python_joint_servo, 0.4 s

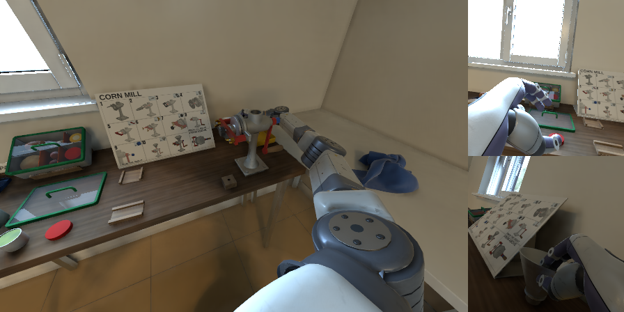R joints 62 61 -48 38 -30 70 111, 652 -520 83, 41 61 -68, 69 29 67, 0, tips 16 41 123, 23 53 125, 7 51 125, -10 40 62, -21 39 56. L joints -53 67 52 141 55 -11 66, 440 264 160, 51 -72 -47, -80 -20 -57, 48, tips 15 -15 124, 24 -78 125, 6 -79 126, -10 -40 66, -21 -39 59. Torso joints 569. Head -40 38. Camera 117 -56 444, 60 -51 -61, -64 -76 0
right.servo_j([1.090, 1.063, -0.841, 0.667, -0.530, 1.214, 1.936])
right.gripper.move(0.000)
right.move_thumb(0.016, 0.041, 0.123)
right.move_index(0.023, 0.053, 0.125)
right.move_middle(0.007, 0.051, 0.125)
right.move_ring(-0.010, 0.040, 0.062)
right.move_little(-0.021, 0.039, 0.056)
left.servo_j([-0.932, 1.165, 0.912, 2.463, 0.960, -0.193, 1.158])
left.gripper.move(0.048)
left.move_thumb(0.015, -0.015, 0.124)
left.move_index(0.024, -0.078, 0.125)
left.move_middle(0.006, -0.079, 0.126)
left.move_ring(-0.010, -0.040, 0.066)
left.move_little(-0.021, -0.039, 0.059)
torso.move(0.569)
head.move(-0.701, 0.658)

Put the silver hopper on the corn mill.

right.servo_j([1.034, 1.196, -0.798, 0.847, -0.433, 1.181, 2.063])
right.move_thumb(0.022, 0.079, 0.099)
right.move_index(0.019, 0.033, 0.114)
right.move_middle(0.003, 0.029, 0.111)
right.move_ring(-0.010, 0.040, 0.058)
right.move_little(-0.021, 0.040, 0.053)
left.servo_j([-0.934, 1.162, 0.916, 2.468, 0.960, -0.195, 1.157])
left.move_thumb(0.016, -0.015, 0.124)
head.move(-0.699, 0.658)
